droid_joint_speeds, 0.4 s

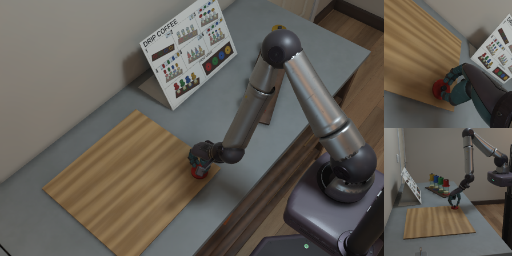R joints 5 53 28 122 -133 43 143, 478 118 901, 0 0 -100, 99 -12 0, 24, tips 15 28 124, 24 66 125, 7 66 125, -10 40 66, -21 39 60. Torso joints 805. Base. Camera -11 747 2180, 39 -46 -80, -76 -65 0

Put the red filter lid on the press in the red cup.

[0.00, 0.02, 0.00, 0.00, -0.02, 0.01, 0.01, 0.75, 0.000, 0.000, 0.000, 0.000, 0.000, 0.000, 0.000, 0.000, 0.000, 0.000, 0.000, 0.000, 0.000, 0.000, 0.000, 0.000, 0.000, 0.000, 0.000]
